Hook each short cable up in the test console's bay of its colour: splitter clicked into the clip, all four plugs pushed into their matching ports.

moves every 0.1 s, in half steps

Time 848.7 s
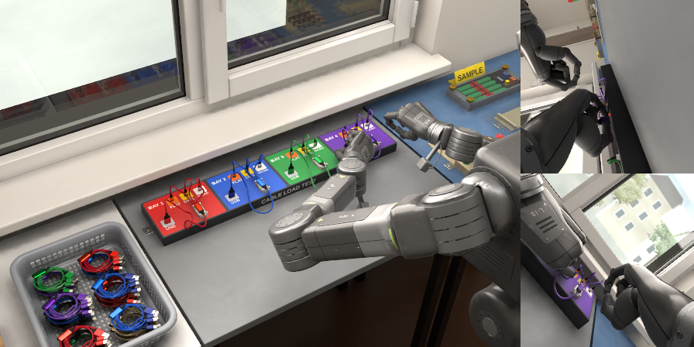C541 R587764600473572564440436547000t517539604i521551607m507545562r490543556l478542550e692756549 L555776593457541580416513448002t515463606i518437609m506455562r490456555l478458550e518738476

Rm500500503r500499502l501499502
Rt500501499i499499499m500499505r500499504l501499503
Rt501507496i501493496r500499503l500499503
Rt502512493i502488492m500500501r500500501l500500501
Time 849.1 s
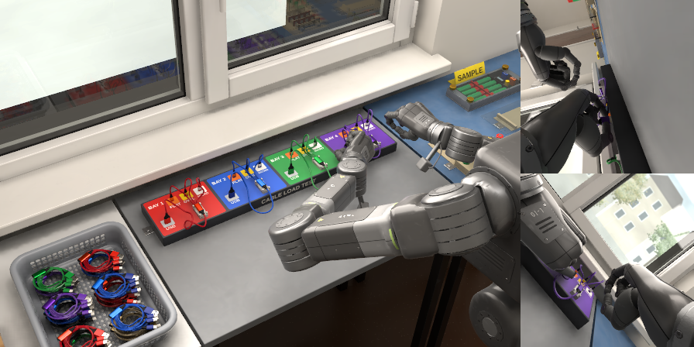C541 R587764600473572564440436547000t517540604i523550606m507544567r490542559l478540554e692756549 L555776593457541580416513448002t515463606i518437609m506455562r490456555l478458550e518738476

Ri501490493m500500497r500501498l500501498 L496504498
Rt501506497i499496497
Rt501501500i501500500m500500497r500501497
Rt501498501i500502501m500501498l500501498
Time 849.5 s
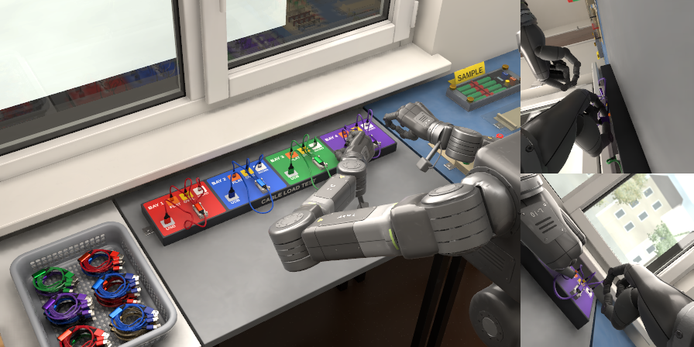C541 R587764600473572564440436547000t517540604i523550606m507544563r490543557l478541551e692756549 L554776593457541580416513448002t515462606i518437609m506455562r490456555l478458550e518738476

Rm500501500r499500500l501500500
Rm500500503r500499502l501499502
Rt501504497i500496497m500499504r500499503l501499503
Rt502510494i502491494
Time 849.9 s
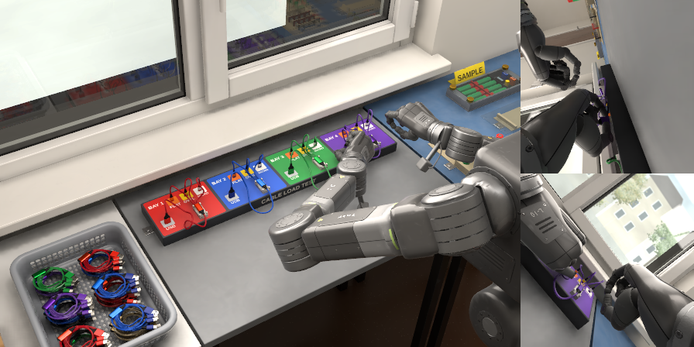C541 R587764600473572564440436547000t517540604i521551606m507544566r490542559l479541553e692756549 L554776593457541580416513448002t515462606i518437609m506455562r490456555l478458550e518738476

Rt502513492i502488492m500500499r500500499l500501500
Rt501508496i502493496m500500497r500501497l500500498
Rt501503498i502497498l500500498
Rt500498501i501502501m500500497r500501498l500501498
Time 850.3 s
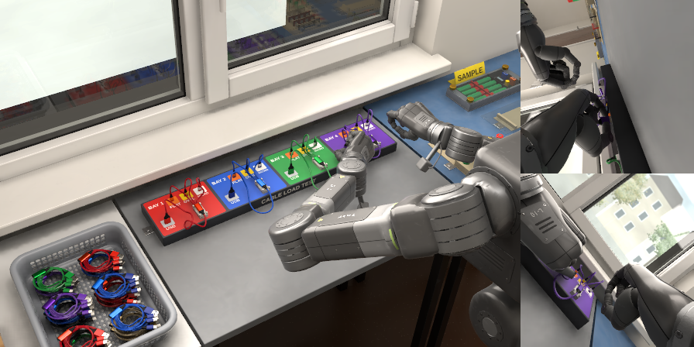C541 R587764600473572564440436547000t517540604i520550606m507544564r490543556l478541551e692756549 L554776593457541580416513448002t515462606i518437609m506455562r490456555l478458550e518738476

Rm500501499l500501499
Rm500500502r500499502l500500501
Rt501501499i500499499m500500504r500499503l501499503
Rt502508496i501493495
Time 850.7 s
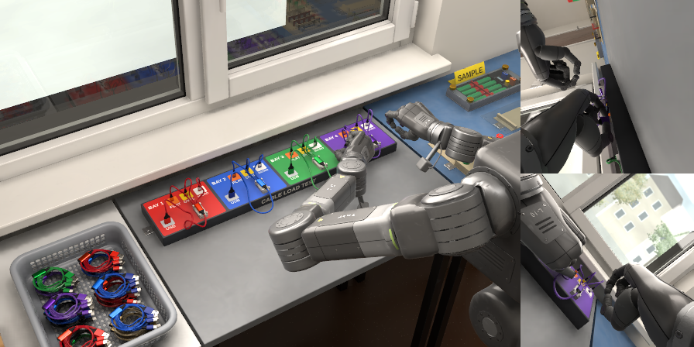C541 R587764600473572564440436547000t517539604i521552607m507544565r490542558l478541552e692756549 L554776593457541580416513448002t515462606i518437609m506455562r490456555l478458550e518738476

Rt502514493i502487492m500500501l501500501
Rt502511494i501490494m500501497r499501498l500501498
Rt501506497i498495498m500500497
Rt502501500i501499500m500500497
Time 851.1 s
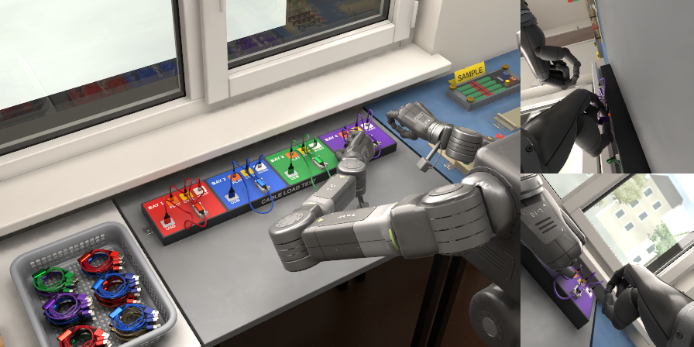C541 R587764600473572564440436547000t516541604i521550606m507545564r490543557l478542552e692756549 L554776593457541580416513448002t515462606i518437609m506455562r490456555l478458550e518738476

Rt501498501i500502501m500501498r500501498l500500498
Rm500500501r500499500l500499500
Ri499501500m500499503r500499502l501499502
Rt501504497i501496497m500499504r500499503l501499503
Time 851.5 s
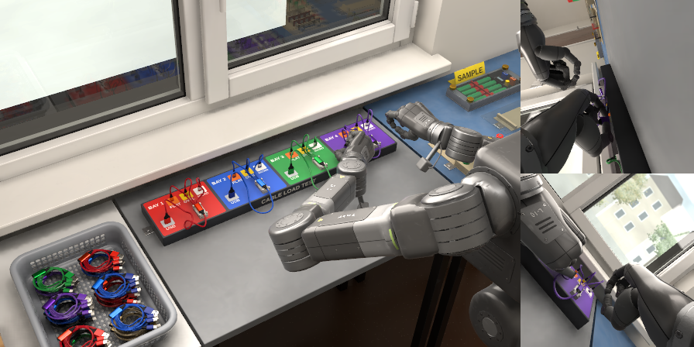C541 R587764600473572564440436547000t516539605i520552607m507544565r490542558l478541552e692756549 L554776593457541580416513448002t515462606i518437609m506455562r490456555l478458550e518738476

Rt502510494i502491493
Rt503513492i502488491m500501500r500500499l501500500
Rt502508495i502492495m500500497r500501497l500501498
Rt502503498i502496498m500500497
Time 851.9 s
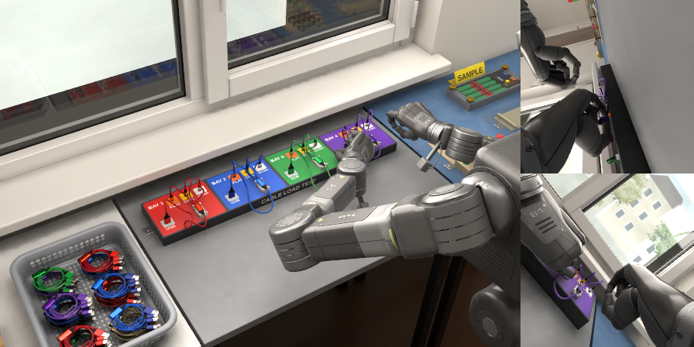C541 R587764600473572564440436547000t516541604i519551606m507545564r490543557l478541552e692756549 L554776593457541580416513448002t515462606i518437609m506455562r490456555l478458550e518738476

Rt501498501i501501501m500500497l500501498
Rt501498501i501502501m500501499
Rm500500502r500499501l501499501
Rt501501500i500499500m500499504r500499503l501499503
